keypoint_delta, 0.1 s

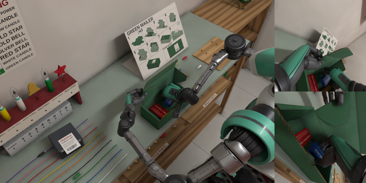R 171 1081 863, 18 89 42, -84 -8 53, 35, tips 16 20 124, 20 70 125, 4 70 125, -13 65 121, -28 90 109. L 33 974 809, 79 15 59, 60 4 -80, 0, tips 16 -42 124, 22 -57 125, 5 -56 122, -11 -56 120, -27 -57 109. Base. Camera 1142, 0 76 64, 100 0 0

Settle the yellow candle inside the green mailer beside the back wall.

R494501507494502493527504488t499513497i500492498m500496499r500498499l500500500 L500501500500501500500501500t502471485i498516493m500507497r500502499l500499500
